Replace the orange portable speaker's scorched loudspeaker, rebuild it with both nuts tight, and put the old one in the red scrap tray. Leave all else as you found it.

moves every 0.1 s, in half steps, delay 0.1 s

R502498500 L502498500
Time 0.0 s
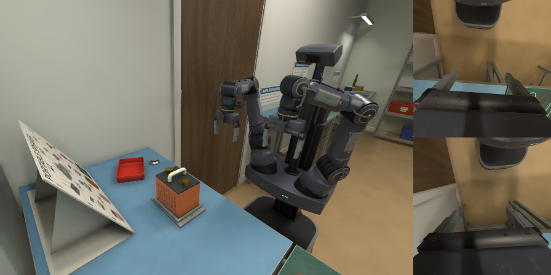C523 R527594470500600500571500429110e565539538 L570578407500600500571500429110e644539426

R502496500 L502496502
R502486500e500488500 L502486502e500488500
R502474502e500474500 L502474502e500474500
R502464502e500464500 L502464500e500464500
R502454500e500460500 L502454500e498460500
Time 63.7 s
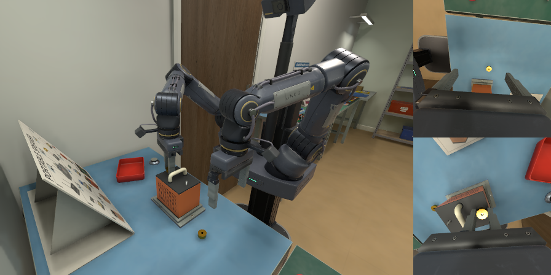C523 R472594391500600500441500581025e470525469 L517583350500600500430500429110e587505382

R502498502500396500510
R502498502500434500507
hold
hold
hold
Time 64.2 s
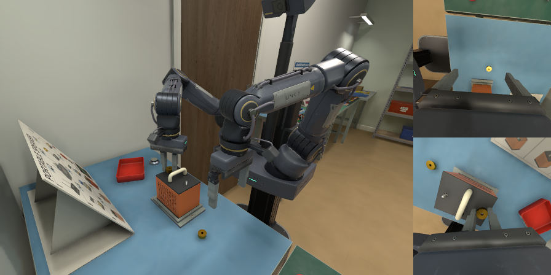C523 R472594391500600500403500523025e467529470 L517583350500600500429500429110e587505382

R500500502500500500500
R500500502
hold
hold
R502498502500546500500
R502498502500592500500e510488496
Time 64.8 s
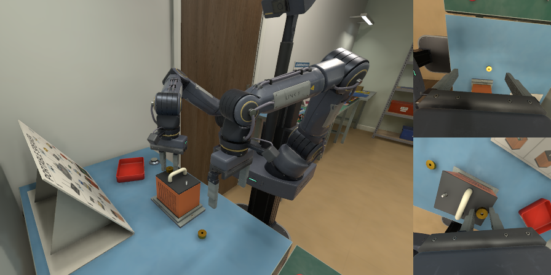C523 R472594392500600500404500527032e468528470 L517583350500600500429500429110e587505382

R502498500500612500500
R502498500500612500500
R502498502500612500500
R502498502500608500500
R500498502500612500500e516486494
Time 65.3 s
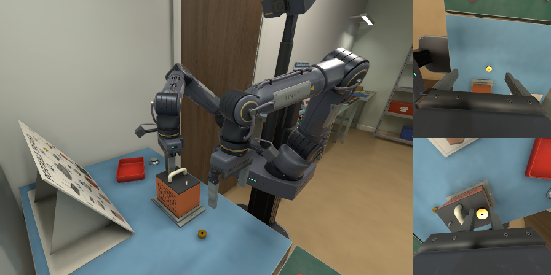C523 R472594392500600500463500593032e472524469 L517583350500600500429500429110e587505382

R502498502500612500500
R500498502500608500500
R502498500500610500500
R502498500500610500500
R502498502500610500500e516486492
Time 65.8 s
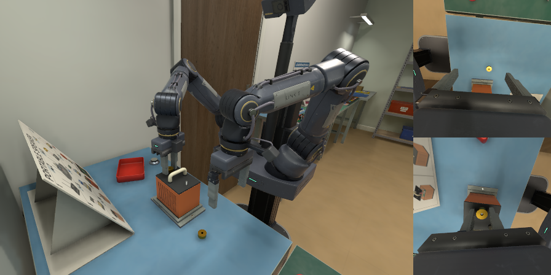C523 R472594391500600500570500571032e478518468 L517583350500600500429500429110e587505382

R502498502500612500500
R500500502500610500500
R500498502500608500500
R502498502500612500500
R502498502500610500500
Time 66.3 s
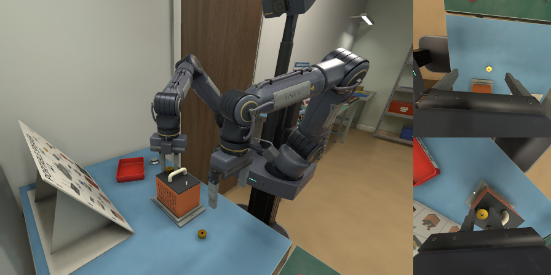C523 R472594391500600500597500476032e484513466 L517583350500600500430500429110e587505382

R502498502500610500500e516492490
R502498500500608500500
R500500502500612500500
R500498502500610500500
R502498502500610500500
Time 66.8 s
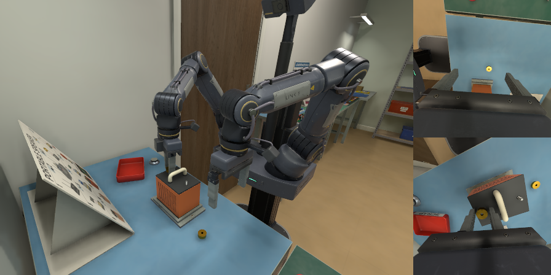C523 R472594391500600500537500407032e488511464 L517583350500600500429500429110e587505382

R502498502500610500500
R500498502500610500500
R500498502500610500500
R502500502500610502500e518496488
R502500502500610502500
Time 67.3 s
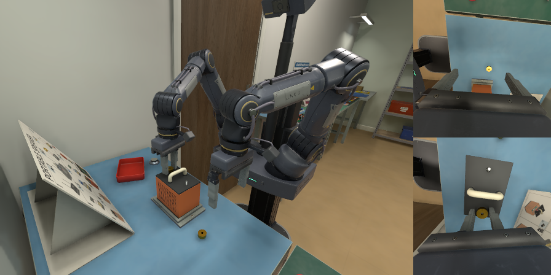C523 R472594392500600500431500428032e496508461 L517583350500600500429500429110e587505382

R500498502500612500500
R500498502500612500500
R502498500500600500500
R502498500500562500500
R500500502500522500500
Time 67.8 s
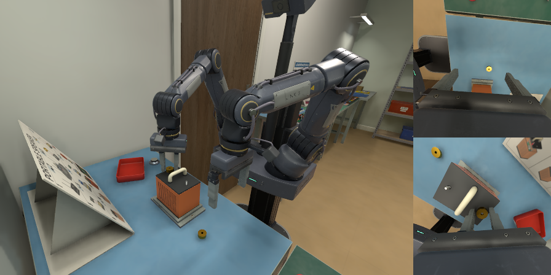C523 R472594391500600500401500517032e502507458 L517583350500600500429500429110e587505382

hold
R502498502500500502489
R502498502
hold
hold
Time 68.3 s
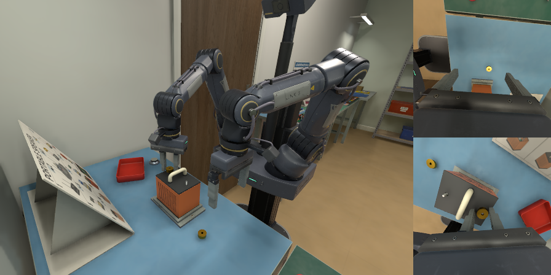C523 R472594391499600500402499522025e503506458 L517583350500600500429500429110e587505382

hold
hold
R502498502500452498496
R502498502500406498500
R502498502500390498500
R502500502500390500500
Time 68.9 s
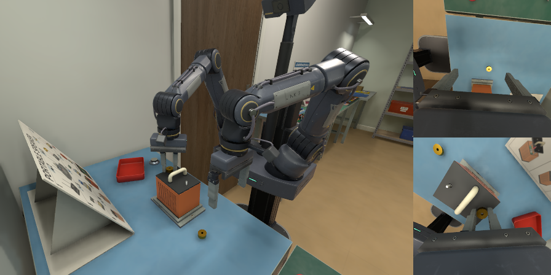C523 R472594391500600501401500487025e501507459 L517583350500600500429500429110e587505382

R502500502500390500500
R502500502500390498500e468512512
R502498502500392498500
R502498502500388498500
R502498502500390500500
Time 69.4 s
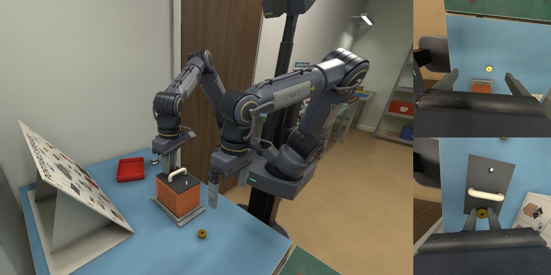C523 R472594391500600500471500404025e492509463 L517583350500600500429500429110e587505382

R502500502500390500500
R502498502500388500500
R502498502502390500500
R502498502502388500500e470518506
R502498502500390500500
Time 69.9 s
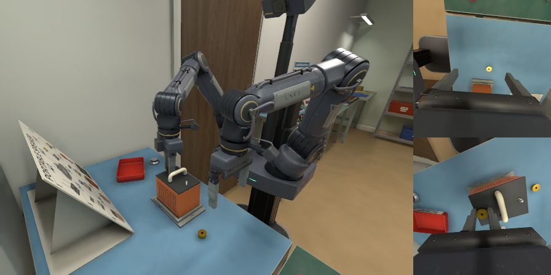C523 R472594391499600500568500426025e486512466 L517583350500600500429500429110e587505382

R502500502500390498500
R502500502502392500500
R502498502500388500500
R502498502500388500500
R502498502500390500500
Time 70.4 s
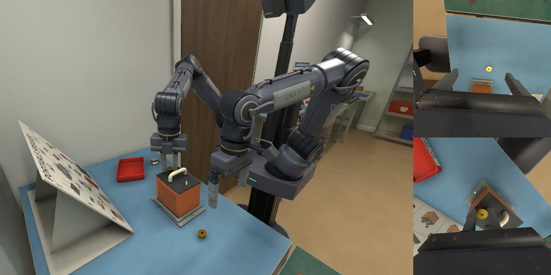C523 R472594391500600500599500511025e481515467 L517583350500600500430500429110e587505382

R502498502500388500500
R502498502500388500500e474524502
R502500502500388500500
R502500502500390500500
R502498502502392500500
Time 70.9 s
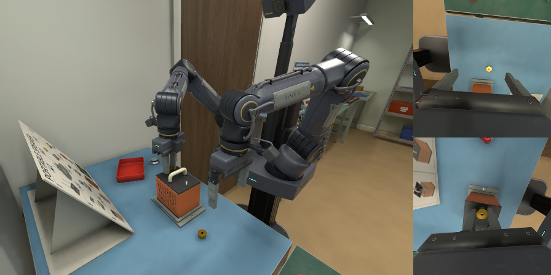C523 R472594391500600500530500595025e474521469 L517583350500600500429500429110e587505382

R502498502502392500500
R502498502500388500500
R502498502500390498500e478528502
R502500502500390498500
R502500502500388500500
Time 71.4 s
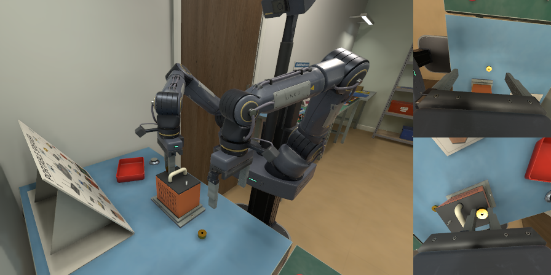C523 R472594391500600500442500582025e470525469 L517583350500600500430500429110e587505382

R502498502500398500500
R502498502500434500500
hold
hold
hold
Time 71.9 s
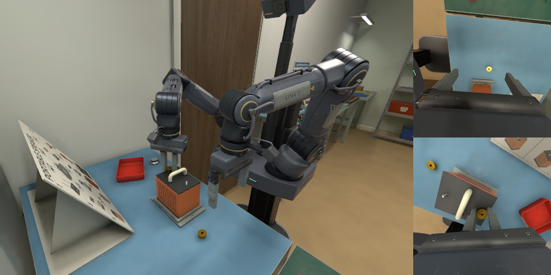C523 R472594391500600500403500524025e467529470 L517583350500600500429500429110e587505382

R502496502
R502494502
R502494502
hold
hold
R498480504
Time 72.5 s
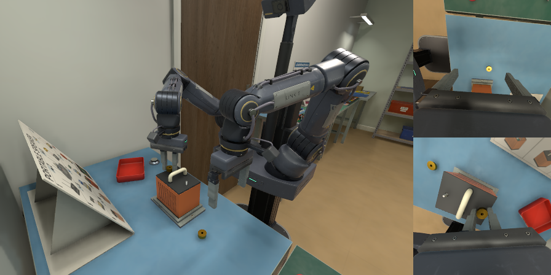C523 R472593391500600500403500524025e468529470 L517583350500600500429500429110e587505382

R496464506500502500500
R486468512500514500500
R476484516500526500500
R470496520500532500500e492502514
R468502520500534500500 L498500504
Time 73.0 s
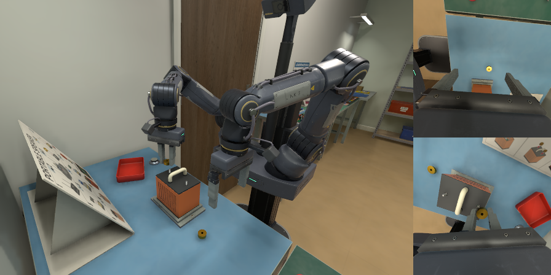C523 R469588393500600500406500534025e468527472 L517583350500600500429500429110e587505382

R470506520500536500500 L486500516
R472510520500536502500 L470500530
R470520520500534502500 L449500547
R466530521500534500500 L433502563
R466544521500534500500 L427504569
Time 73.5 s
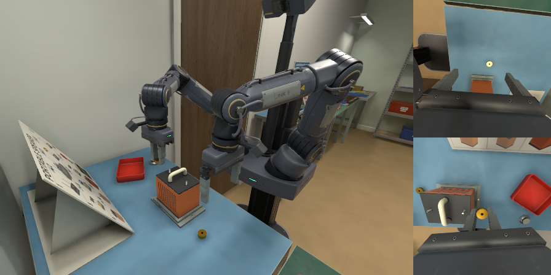C523 R460591398500600500422500563025e467526476 L511584356500600500430500429110e582506383

R470556520500534500500 L427502569
R472564520500534500500 L425502569
R472564518500534500500 L427504569
R478566514500530500500 L435504561
R484572512500524500500 L445502553
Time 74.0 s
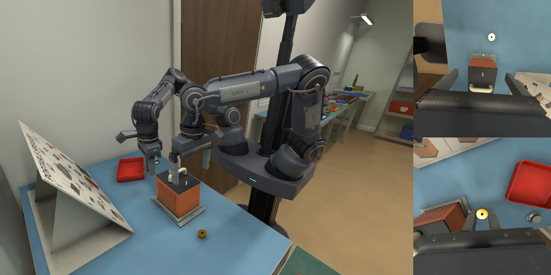C523 R451608404500600500449500586025e463532479 L488585377500600500430500429110e563512389

R490564508500514502500 L461500535
R498552502e484530496 L478500524
R502536500e488524496 L492498512
R502522500498500500512
R502508500
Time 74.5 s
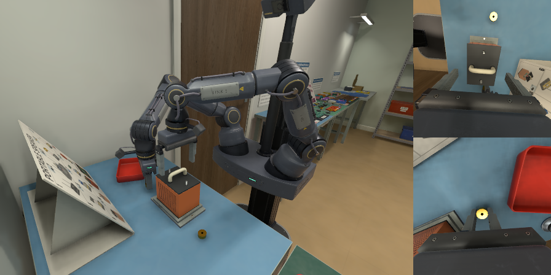C523 R449623405500600501457500590025e460537478 L480585384500600500429500429110e557514392

L502500500
L502500500
hold
hold
hold
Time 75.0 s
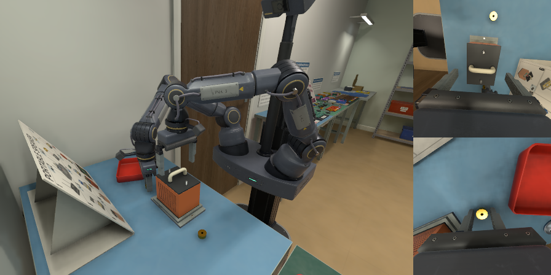C523 R449624405500600500457500590037e459538478 L480585384500600500429500429110e557514392

hold
hold
hold
L504498498
R502498498
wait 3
R504480502 L502514500
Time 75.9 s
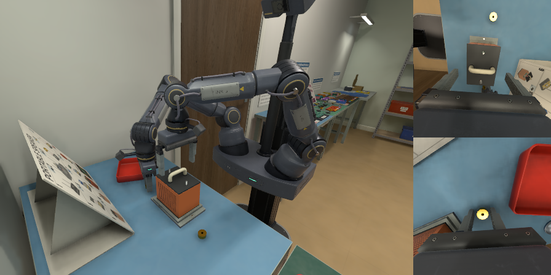C523 R449624405500600500457500590037e459538478 L480585383500600500429500429110e557514392

R502460502 L502528500
R502436508500504500500 L504540500
R500420518500508500500 L504546500
R498414530502516500500 L504548502
R497416538502522500500 L502544502
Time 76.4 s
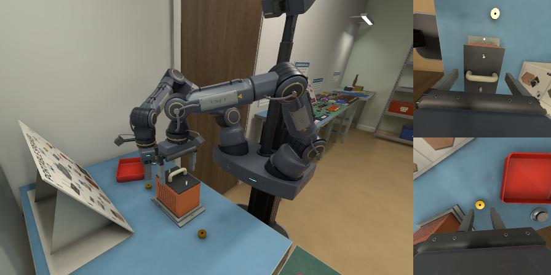C523 R448609408500600500461500592037e462531481 L480595383500600500430500429110e556516391

R497416542500522500500 L502534500
R497418542500522500500 L502522500502500500475
R497430536500520500500 L502508500
R500442528500516500500e516482524
R500458522500512500500e508490516
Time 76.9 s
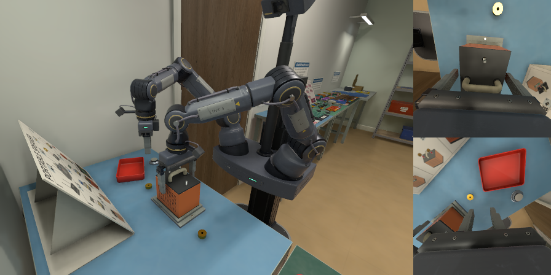C523 R447587419500600499482500598037e471518493 L480602383501600501430501429110e554518389

R500474514502508500500
R502486506
hold
hold
R502500500
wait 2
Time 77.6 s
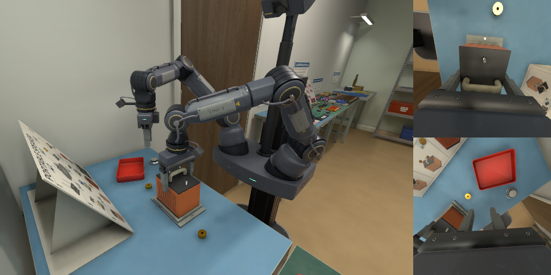C523 R447583421500600500485500599037e472517494 L480602383500600501429501429089e554518389

hold
R502498500500534500525 L502486500
R502498500500570500500 L502472500
R504498500500582500500 L502460500
R504498502500580500500 L504452500
R502498500500582500500 L504432500
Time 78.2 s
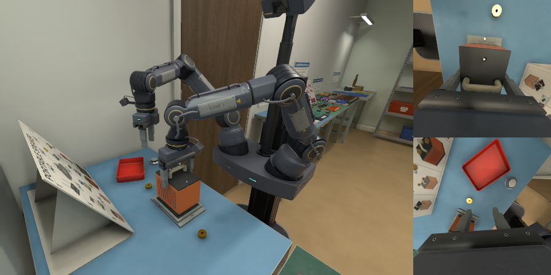C523 R447583420500600500526499597055e474515493 L480598383501600501429501429089e555517390

R502498500500576502500 L502416500
R502498500500548502500 L502406502
L506404500
R502498502500502500500 L526420486
L550438471
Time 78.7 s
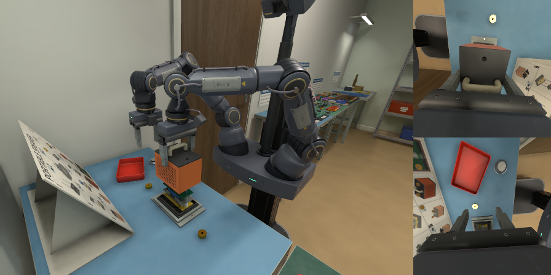C523 R447583420500600500571500571062e476513492 L481574383500600501429501429089e560511393

L573468459
R506498496 L587488453
R516504484 L593496449498500500500
R530512470 L591498451
R547520453 L587506453
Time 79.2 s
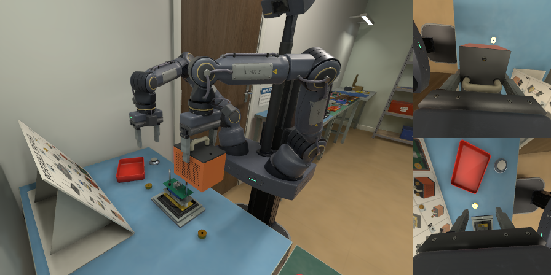C523 R448584419500600500571500571062e476513491 L500568372500600500429500429089e577504389

R559526437 L585520453
R565528429e491520444 L571544463
R567530429 L550568475
R567530431 L528586486
R567530431 L512594494
